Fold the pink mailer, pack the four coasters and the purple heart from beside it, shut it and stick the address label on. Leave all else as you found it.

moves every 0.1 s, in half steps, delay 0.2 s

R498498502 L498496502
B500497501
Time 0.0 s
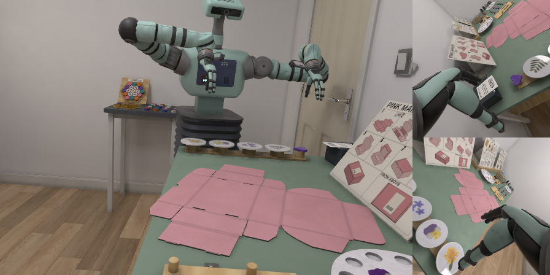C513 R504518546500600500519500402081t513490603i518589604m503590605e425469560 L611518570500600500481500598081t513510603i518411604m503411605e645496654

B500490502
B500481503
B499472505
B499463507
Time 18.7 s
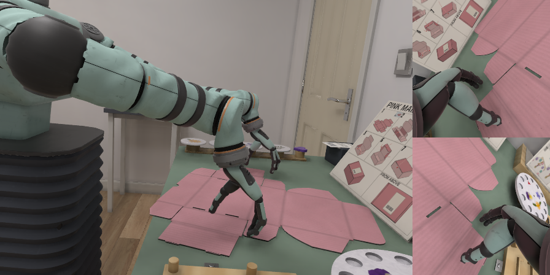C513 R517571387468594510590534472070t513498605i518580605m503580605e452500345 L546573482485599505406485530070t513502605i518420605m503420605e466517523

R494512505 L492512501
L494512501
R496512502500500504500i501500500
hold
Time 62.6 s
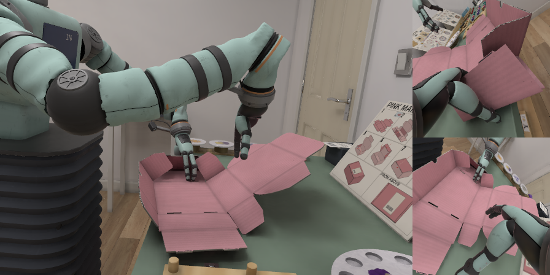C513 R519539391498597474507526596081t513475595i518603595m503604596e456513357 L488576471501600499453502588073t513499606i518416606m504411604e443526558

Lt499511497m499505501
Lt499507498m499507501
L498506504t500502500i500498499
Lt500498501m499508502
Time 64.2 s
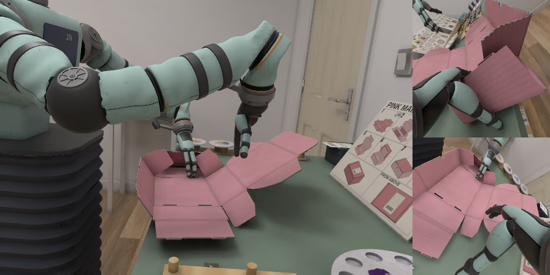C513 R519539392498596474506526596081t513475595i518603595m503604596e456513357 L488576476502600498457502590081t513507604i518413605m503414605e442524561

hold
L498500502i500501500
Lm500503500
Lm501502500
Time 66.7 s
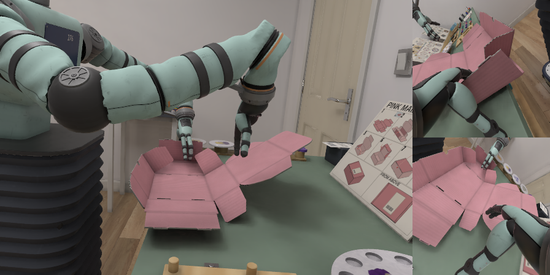C513 R519539392498596474506526596081t513475595i518603595m503604596e456513357 L485563490500600501471499596081t512522597i518400598m503403599e440507572

L498422462
L500438462t500501500
L499460474
hold
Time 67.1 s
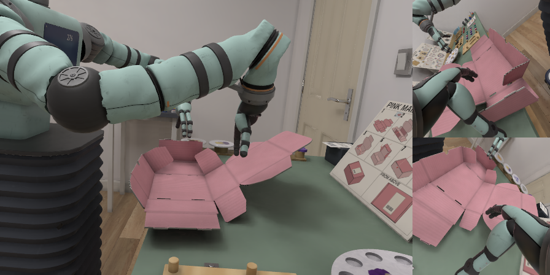C513 R519539392498596474506526596081t513475595i518603595m503604596e456513357 L484545482500600501471499596081t512522596i518399597m503399598e447500569

hold
L498498500
Lt500499501i500501501m500501501
R494500499500510500500 L502502482499504494500t500493505i500506505m500507505
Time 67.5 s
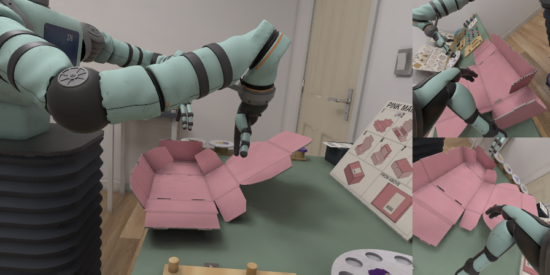C513 R519539392498596474506526596081t513475595i518603595m503604596e456513357 L484542480500600501471499596081t513523596i518399597m503399598e448499568

R489502495500522500500 L504506461501508488500t500488507i500511507m500512507
R487502493498528500500 L505508451502510484500t500489506i500513507m500512506
R487502493498530502500 L505508449504512481500t500490504i500516505m500513503
R485502494498530502500 L505510451502512484500t500493502m500511501
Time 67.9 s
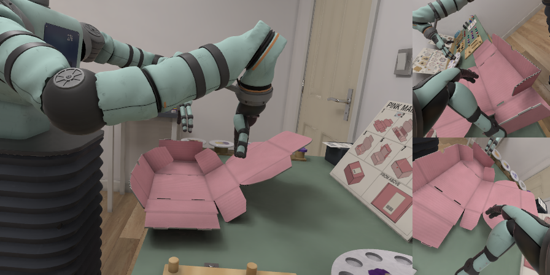C513 R517539391495596474517527595081t513475595i518603595m503604596e454514354 L485543474506600501475500597081t512515601i518406602m503407603e452502563

R485502495498530502500 L505512451502510484500i500503500m500505500
R487504495498528502500 L503520455502510484500i500502500m500504500
R487502495498528500500 L504526461501510486500t500496500
R487504495498530500500 L503534472501506490500t500493502i500505501
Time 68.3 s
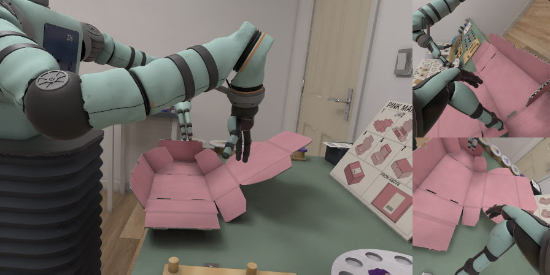C513 R514541390487596474540529587081t513475595i518603595m503604596e451515350 L488547462520598503485500599077t512506604i518417605m503418605e458507554

R487504495498530502500e489508493 L500542482501504492500t500498500i500501500
R485502495498528502500 L499546492t500495501i500502500m500502500
R485504495498528502500 L498548500t501485501i500508501m500505500
R487506495498528502500 L496548502t500502499i500499500m500499500
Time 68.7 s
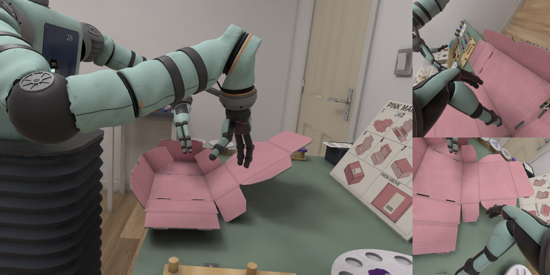C513 R512542389481595476556531577081t513475595i518603595m503604596e448516347 L489555457525597503488500599070t512502605i518421606m503420605e458514550

R487506493498528500500 L496548500t500504499m500498500
R485508494498528500500 L498548500
R485510494498530502500 L498548500t500503499
R485518494498528502500 L498540502
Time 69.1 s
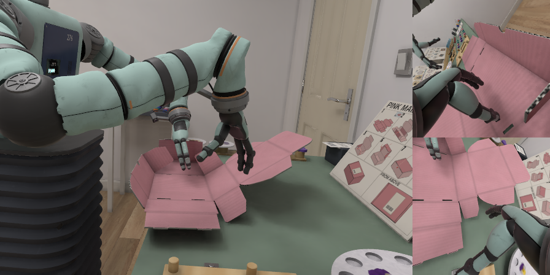C513 R509544387475595479572532562081t513475595i518603595m503604596e444516344 L489567458525597503488500599068t513500605i518421606m503420605e454521549

R483526494498526502500 L498530502
R483534492498522500500e482524498 L498520500
R483540492498516500500 L496516500
R485546494500510500500 L498516502
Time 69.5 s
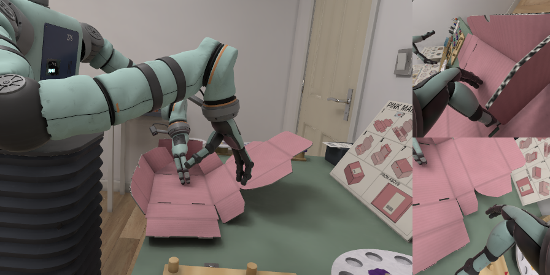C513 R506549386470594484583534545081t513475595i518603595m503604596e440519342 L489575457525597503488500599070t513502604i517420606m503420605e452525548

R489552493 L500518502
R495536494500502500500
R500512498
Lt502500501i503499500
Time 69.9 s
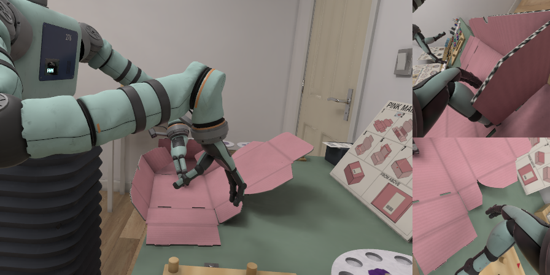C513 R503560384469594486585534540081t513475595i518603595m503604596e436524342 L488575457526597501488502599070t511502604i515420605m503420605e452526548

hold
Li504498499
Lt503500500
Li505498500
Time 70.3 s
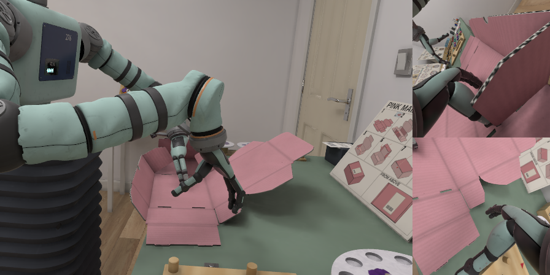C513 R503561384469594486586534539081t513475595i518603595m503604596e436524342 L488575457526597502488501599070t511502605i515421605m503420605e452526548

R502498500 Lt503499500
Li505498500
Li505498500
Li505498500
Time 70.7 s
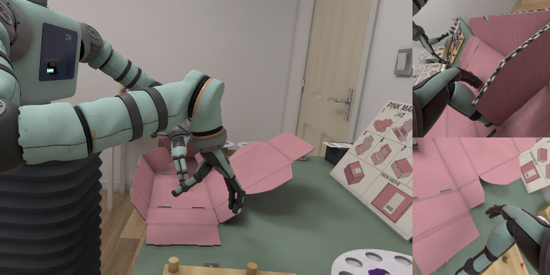C513 R503561384469594486585534539081t513475595i518603595m503604596e436524342 L489575457526597502488501599070t512502605i516420605m503420605e452526548

R500496500 Li505498501
R502506498 Li506498501
R501528494500498500500
R499546492500496500500
R497546492 Lt502499500
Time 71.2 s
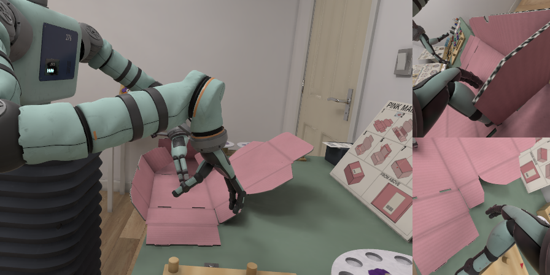C513 R503562383469594486585534539081t513475595i518603595m503604596e435526343 L489575457526597502488502599070t513502605i517420606m503420605e452526548

R494538497
R490526499 Li506497499
R490514499
R490504499 L498516502
